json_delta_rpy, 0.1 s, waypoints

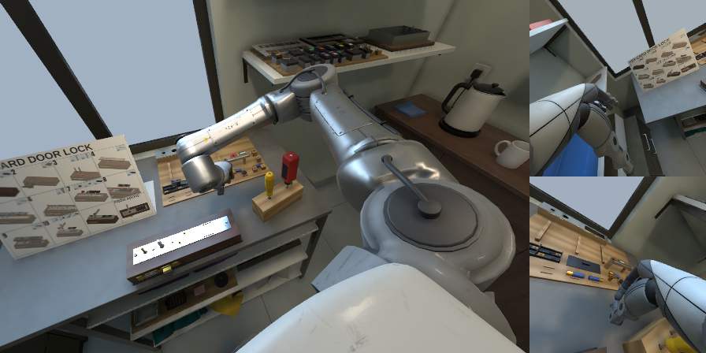R 585 -240 106, 4 -11 -99, 71 -69 10, 0, tips 18 42 122, 19 60 124, 7 47 73, -11 45 64. L 405 514 466, 0 0 -100, -100 0 0, 104, tips 9 10 133, 25 -112 135, 7 -113 135, -11 -113 131. Base. Head -39 46. Camera 117 -49 662, 54 -44 -72, -63 -78 0

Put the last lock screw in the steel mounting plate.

{"right": {"position": {"x": -12.5, "y": 44.9, "z": 3.3}, "rotation": {"roll": 0.0, "pitch": -1.1, "yaw": 0.0}, "thumb": {"thumb_x": 0.0, "thumb_y": 2.9, "thumb_z": -1.6}, "index": {"index_x": 0.3, "index_y": -3.6, "index_z": -2.2}, "middle": {"middle_x": -0.2, "middle_y": 0.0, "middle_z": -0.1}, "ring": {"ring_x": 0.0, "ring_y": 0.0, "ring_z": 0.1}}, "left": {"position": {"x": -0.1, "y": -0.3, "z": 0.1}, "rotation": {"roll": 0.0, "pitch": -0.1, "yaw": 0.0}}, "base": {"forward": -0.7, "left": -0.7, "turn_left": 0.0}, "head": {"pan": 0.8, "tilt": -0.1}}
